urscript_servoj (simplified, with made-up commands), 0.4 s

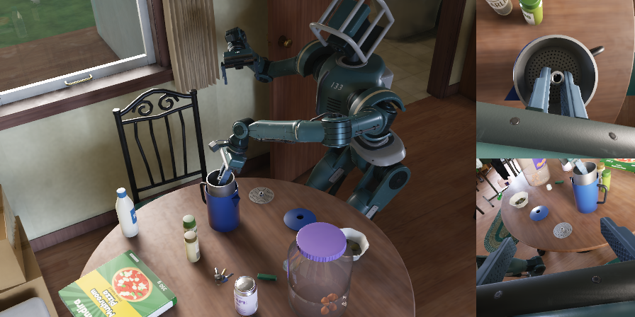R joints 36 53 4 119 -63 85 -20, 381 -201 347, 20 88 -42, 97 -25 -6, 110. L joints -65 147 62 90 -88 59 50, 589 158 189, 41 -5 -91, -13 -99 0, 15. Torso joints 313. Base. Camera 956 1509 1317, -24 -76 -60, -94 34 -5
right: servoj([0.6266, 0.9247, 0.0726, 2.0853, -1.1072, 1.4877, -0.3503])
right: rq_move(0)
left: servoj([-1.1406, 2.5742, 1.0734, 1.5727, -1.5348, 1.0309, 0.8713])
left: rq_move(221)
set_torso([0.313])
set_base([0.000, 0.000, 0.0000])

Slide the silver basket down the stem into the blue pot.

left: servoj([-1.1563, 2.5788, 1.0552, 1.5782, -1.5529, 1.0040, 0.8885])
left: rq_move(255)
